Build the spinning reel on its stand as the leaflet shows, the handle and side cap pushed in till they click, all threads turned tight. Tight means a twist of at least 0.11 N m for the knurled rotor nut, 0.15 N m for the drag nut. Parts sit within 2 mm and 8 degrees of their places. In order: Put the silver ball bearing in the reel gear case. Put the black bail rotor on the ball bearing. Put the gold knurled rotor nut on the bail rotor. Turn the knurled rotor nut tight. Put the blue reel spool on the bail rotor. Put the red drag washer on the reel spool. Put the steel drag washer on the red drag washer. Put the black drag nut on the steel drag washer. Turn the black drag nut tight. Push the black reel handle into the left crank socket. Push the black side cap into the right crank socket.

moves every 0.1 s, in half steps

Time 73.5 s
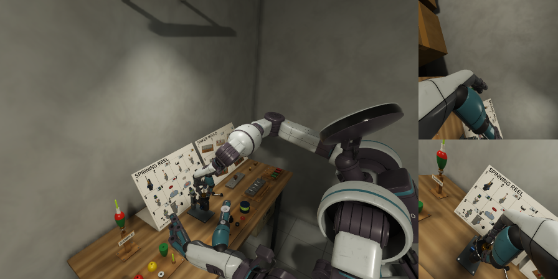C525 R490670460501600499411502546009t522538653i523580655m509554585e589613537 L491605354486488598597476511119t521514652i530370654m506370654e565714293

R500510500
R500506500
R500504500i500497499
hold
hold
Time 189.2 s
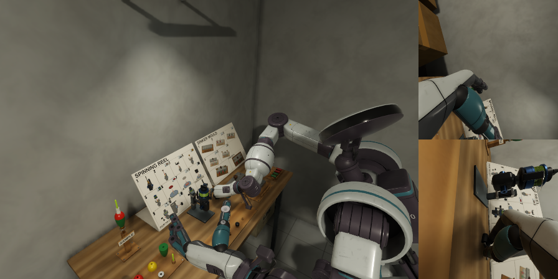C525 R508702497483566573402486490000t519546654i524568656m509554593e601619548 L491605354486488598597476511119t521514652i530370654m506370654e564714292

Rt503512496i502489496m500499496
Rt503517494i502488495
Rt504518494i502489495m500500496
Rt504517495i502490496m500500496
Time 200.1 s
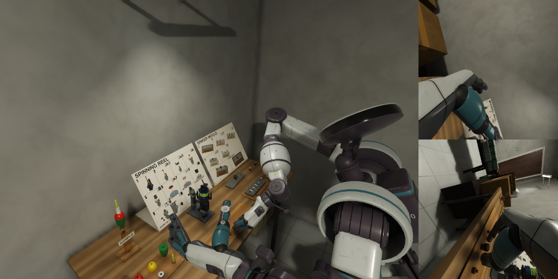C525 R528699438442571540443500418018t521531653i523585655m509555593e594608541 L491605354486488598597476511119t521514652i530370654m506370654e565714292

hold
hold
Rt500501500i500499500
Rt500504500i501495500
hold
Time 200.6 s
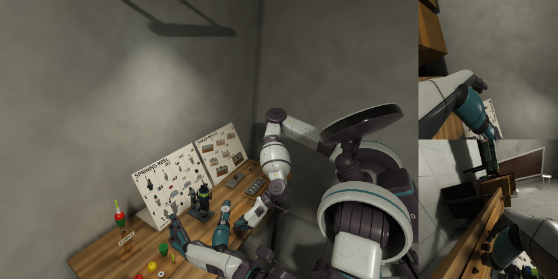C525 R529699438442571540443500418014t522534653i523582655m509555593e594609541 L491605354486488598597476511119t521514652i530370654m506370654e565714292

R500502500t500504500i501495500
Rt500503500i500496500
Rt500503500i500496500
Rt500503500i500496500
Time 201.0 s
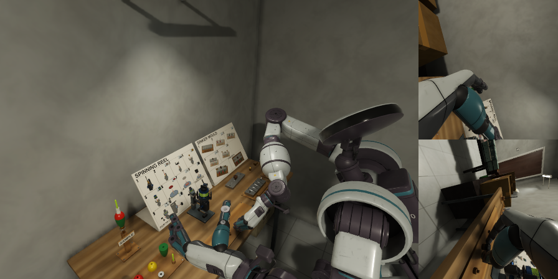C525 R529699438442571540443500418008t522537653i524577655m509555593e594609541 L491605354486488598597476511119t521514652i530370654m506370654e565714292

Rt499503500i500495500
Rt500499500i500499500
Rt501504499i501496498m500500498
Rt501509498i501492497m500499496
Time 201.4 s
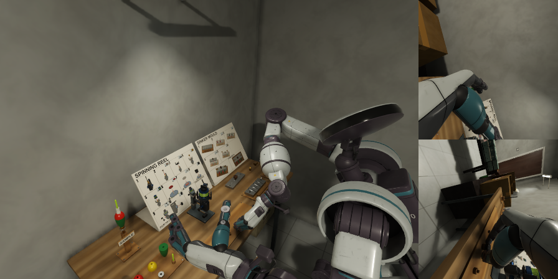C525 R529699438442571540443500418007t522538653i524575654m509555592e594609541 L491605354486488598597476511119t521514652i530370654m506370654e565714292

Rt501511497i502490497
Rm500500496
Rt501510497i502490497m500500496
Ri501489497m500500496
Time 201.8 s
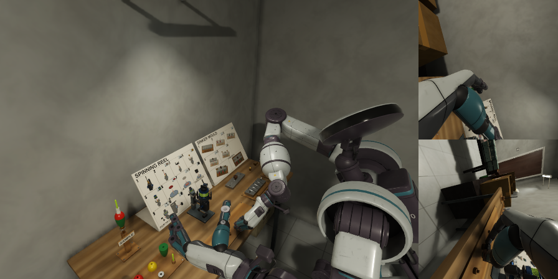C525 R529699438442571540443500418004t522540652i524575655m509554587e594609541 L491605354486488598597476511119t521514652i530370654m506370654e565714293

Rm500500496
hold
Rm500500496
R500494500t502516495i503484494
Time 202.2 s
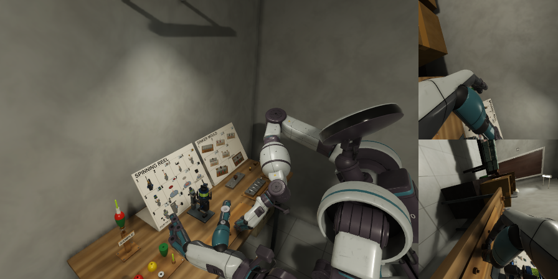C525 R529699438442571540443500418005t522539652i524574655m509554582e594609541 L491605354486488598597476511119t521514652i530370654m506370654e565714292

R500484500t503521493i504479492m500501497
R498472503497504501500m500501498
R492464512489510498500t502521493i503478492m500501498
R487466520479516496500e535494527
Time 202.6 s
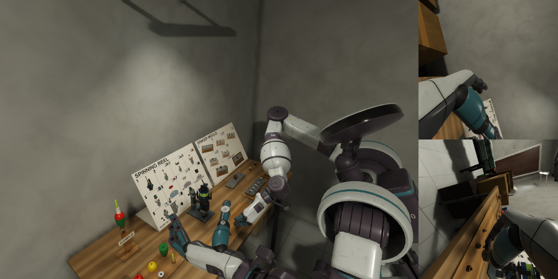C525 R528694439444573539439497421004t521540652i524574655m509555579e596607542 L491605354486488598597476511119t521514652i530370654m506370654e565714293

R482474524472520496500
R483484527467524496500
R481488526467524496500
R480490528467524496500
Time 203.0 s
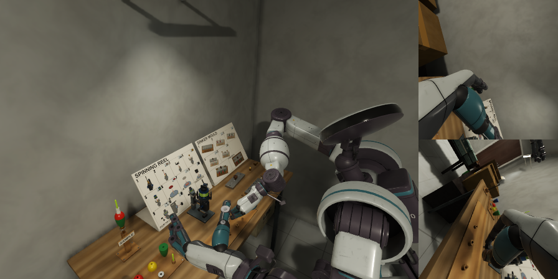C525 R525691444453583530427483434004t521540652i524574655m509555579e604612549 L491605354486488598597476511119t521514652i530370654m506370654e565714293

R480490528467524496500e537538531
R482492529467524496500e537538528
R482492529467524496500e534538524
R480496528467524496500e535544527
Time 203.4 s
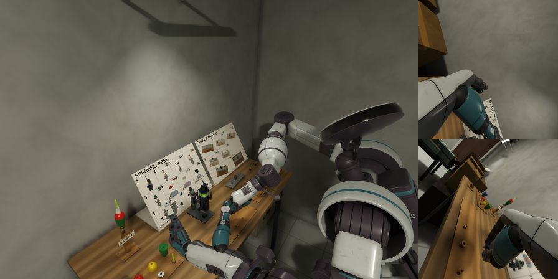C525 R521689449460590517417472452004t521540652i524574655m509555579e611619555 L491605354486488598597476511119t521514652i530370654m506370654e565714293

R479494529466526497500e534542524
R480494528466526497500
R482496529467524496500t504521494
R482496529467524496500
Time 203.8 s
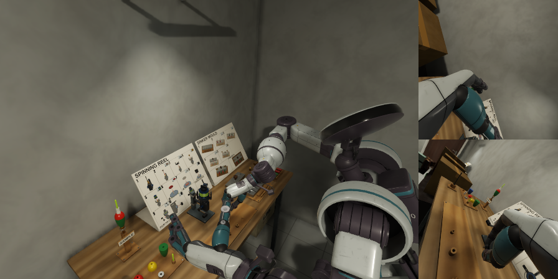C525 R517688454465594502409467475004t521540652i524574655m509555579e618627560 L491605354486488598597476511119t521514652i530370654m506370654e565714293

R482498529467524496500
R479498529467524496500
R479498529467524496500
R480498528467524496500e526534512
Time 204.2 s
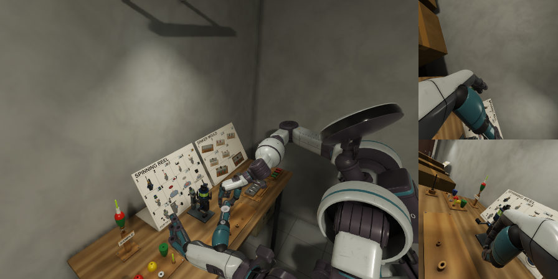C525 R513688460468594485406467499004t522540653i524574655m509555579e623635562 L491605354486488598597476511119t521514652i530370654m506370654e565714293

R481500526467526496500e522534510
R480498528469526497500e520536506
R480502528467526496500e520538506
R480500528466524497500
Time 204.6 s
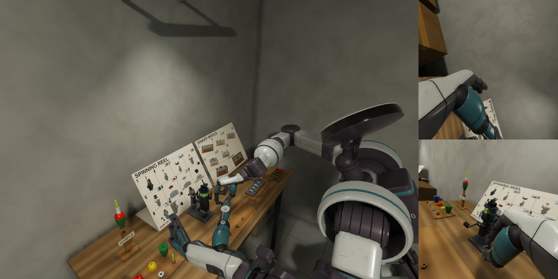C525 R509687464467589470406473522004t522540653i524574655m509555579e627642564 L491605354486488598597476511119t521514652i530370654m506370654e565714293

R481502526467524496500
R481500526469524497500
R478502526467526496500
R479504525467526496500
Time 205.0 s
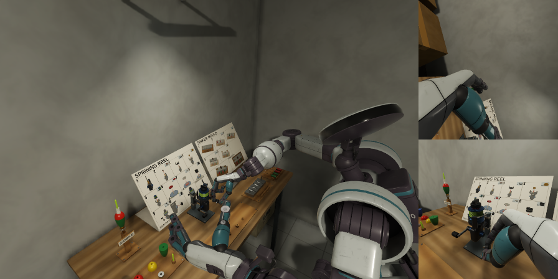C525 R505687469464582456411484543004t522540653i524574655m509556579e631650564 L491605354486488598597476511119t521514652i530370654m506370654e565714293

R478502524467524496500e509532496
R475502520469524497500e503528495
R471504515469522497500e497528493
R471502508478518498500
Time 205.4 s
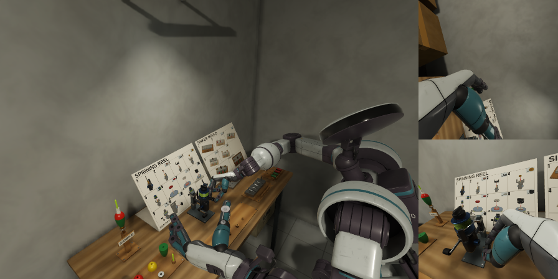C525 R500687472458572445419498559004t522540653i524574655m509555579e632656563 L491605354486488598597476511119t521514652i530370654m506370654e565714293

R478502498488510500500
R487498491497504501500
hold
hold
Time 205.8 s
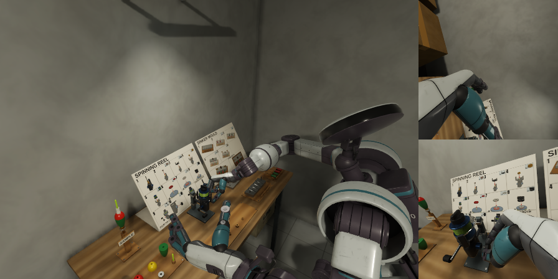C525 R497687471457571444421500561004t522540653i524574655m509555579e629658562 L491605354486488598597476511119t521514652i530370654m506370654e565714292

hold
hold
R499500497497502501500
R498500496496506502500
R495500492496506502500
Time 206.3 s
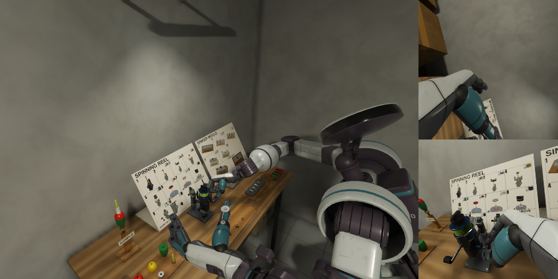C525 R497687471455569444422500563004t522540653i524574655m509555579e629659562 L491605354486488598597476511119t521514652i530370654m506370654e565714293

R495500492498506503500
R495500492
R495500492
R494500494
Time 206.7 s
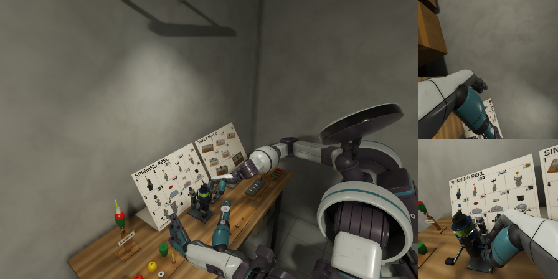C525 R496687469453568444424500564004t522540653i524574655m509555579e628662560 L491605355486488598597476511119t521514652i530370654m506370654e565714293

R494500494
hold
hold
hold
R499500497
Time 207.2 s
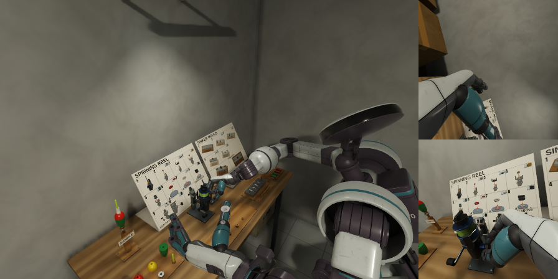C525 R495687469453568444424500564004t522540653i524574655m509555579e627662560 L491605354486488598597476511119t521514652i530370654m506370654e565714293

R498500496
R496498495
R496498495
hold
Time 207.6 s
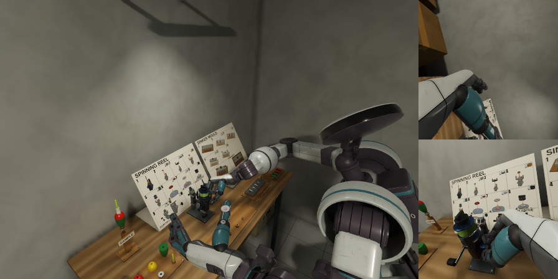C525 R495687468453568444424500565004t521540653i524574655m509556579e626662560 L491605355486488598597476511119t521514652i530370654m506370654e565714293

R497500493
R495500492
R494500491
R494500491
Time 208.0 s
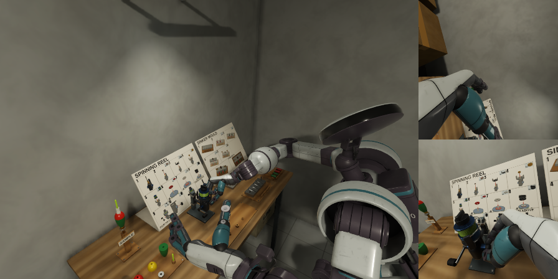C525 R495687468453568444424500565004t520540653i524574655m509555579e626662559 L491605355486488598597476511119t521514652i530370654m506370654e565714293

R494500491
R493500488
R491500487t506521493
Re490494496
Rt504521493
hold
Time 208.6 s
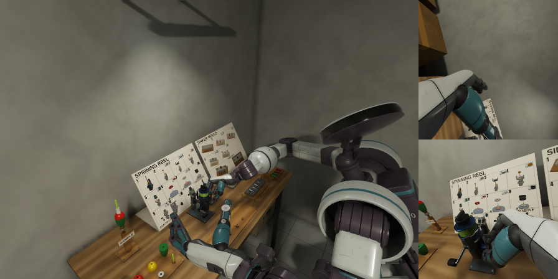C525 R494687468453568445424500565004t520540653i524574655m509555579e625661559 L492605355486488598597476511119t521514652i530370654m506370654e565714293

hold
hold
R496500495
R500500500
R503500502
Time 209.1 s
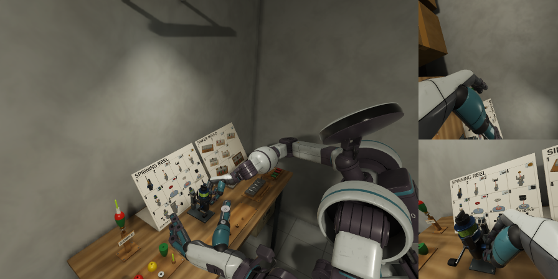C525 R495687468453568444424500565004t520540652i524574655m509555579e625661559 L491605354486488598596476511119t521514652i530370654m506370654e565714293

R504500505
R504500505
R504500505
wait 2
Rt501511497i502489496
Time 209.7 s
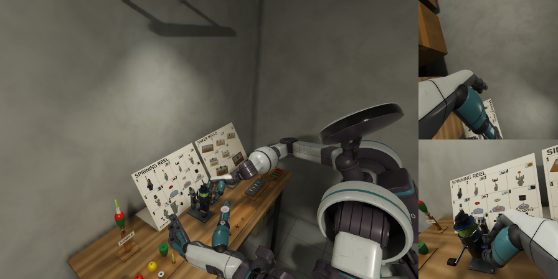C525 R495687468453568444423500564004t521540653i524574655m509555579e626662560 L491605354486488598596476511119t521514652i530370654m506370654e565714293

Rt499500500i500499500
R509494508t500499500i500501500
R515488517
R528476527
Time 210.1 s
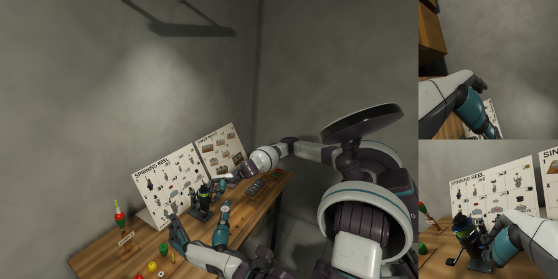C525 R497686470453568444424500565006t521539653i524576655m509555579e628661561 L491605355486488598597476511119t521514652i530370654m506370654e565714293

R541464536t500499500i500499500e548468526
R558446535t500495500i499505500m500500502e561456532
R569434530t501492501i499509500m500499509e564452529
R570434521t501489501i499511500m500500507e564454527
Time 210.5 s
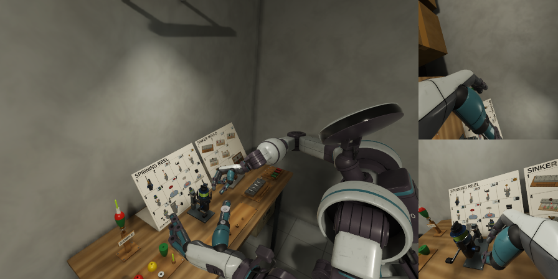C525 R509675477452568444424499565015t521533653i523582655m509554584e639654566 L491605354486488598597476511119t521514652i530370654m506370654e565714293

R564440515t500488500i498511500m500500503e555458521
R553452510t500488500i499511500m500498505e548466518
R541460510t500489500i499511500m500498505
R527474506t500494500m500500506
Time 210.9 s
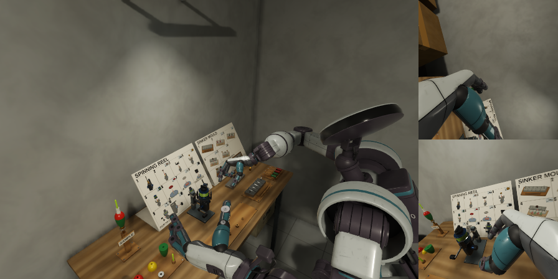C525 R519665479452568444424499565035t521519653i522596655m509553590e649647570 L491605354486488598597476511119t521514652i530370654m506370654e565714293

R517482504
R508494503
hold
hold
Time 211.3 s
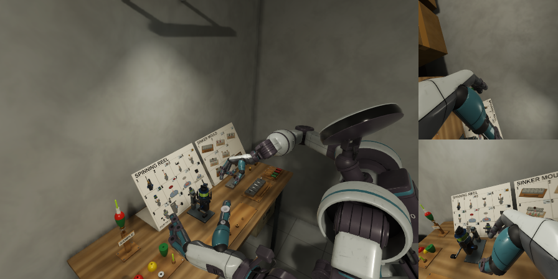C525 R520664480453568444423500564038t521518653i521598655m509554593e651646570 L491605354486488598597476511119t521514652i530370654m506370654e565714293

R500500500
hold
hold
hold
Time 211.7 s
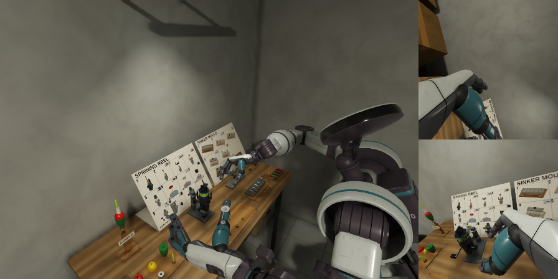C525 R520664480453568444423500564038t521518653i521598655m509554593e651646570 L491605354486488598597476511119t521514652i530370654m506370654e565714293

hold
hold
hold
hold
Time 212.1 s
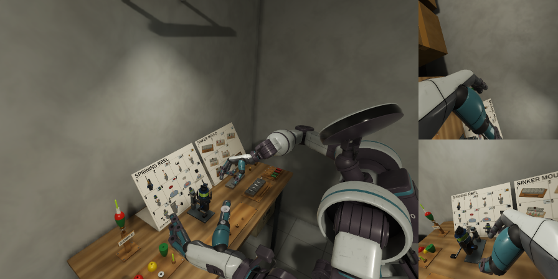C525 R520664480453568444423500564038t521518653i521598655m509554593e651646570 L491605354486488598597476511119t521514652i530370654m506370654e565714292

done
